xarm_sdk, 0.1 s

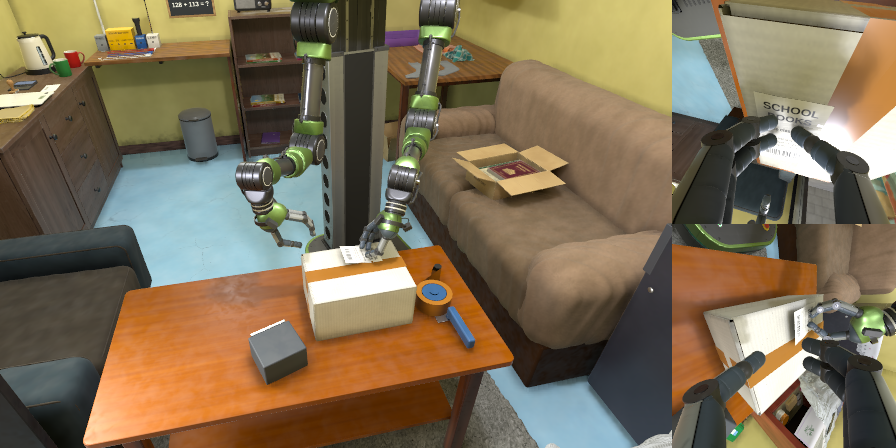R 445 -421 239, 20 70 -69, 14 67 73, 40, tips 0 -29 145, 12 28 147, -12 28 146. L 495 -242 170, -25 -43 -87, 96 -20 -18, 14, tips 0 16 146, 12 -15 146, -12 -14 146. Base. Camera 1362 -712 956, -75 32 -58, 40 92 -2
right.set_servo_cartesian([445.2, -421.3, 239.1, 133.5, 2.0, 165.8])
right.set_gripper_position(269)
right.move_thumb(0.0, -29.2, 145.3)
right.move_index(11.5, 27.7, 146.7)
right.move_middle(-11.5, 27.8, 146.3)
left.set_servo_cartesian([495.2, -241.6, 170.4, -168.5, 27.8, 83.4])
left.set_gripper_position(93)
left.move_thumb(0.0, 16.2, 145.6)
left.move_index(11.5, -15.0, 146.3)
left.move_middle(-11.5, -14.4, 146.3)
base.move(0.0, 0.0, 0.0)

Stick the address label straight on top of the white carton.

right.set_servo_cartesian([416.2, -469.2, 252.8, 138.0, 3.6, 153.8])
right.move_index(11.5, 28.1, 146.6)
right.move_middle(-11.5, 28.0, 146.2)
left.set_servo_cartesian([491.2, -266.5, 165.9, -168.0, 27.6, 83.5])
left.set_gripper_position(131)
left.move_thumb(0.0, 21.9, 147.7)
left.move_index(11.5, -15.0, 146.1)
left.move_middle(-11.5, -14.8, 146.1)
base.move(-0.1, -0.1, 0.0)
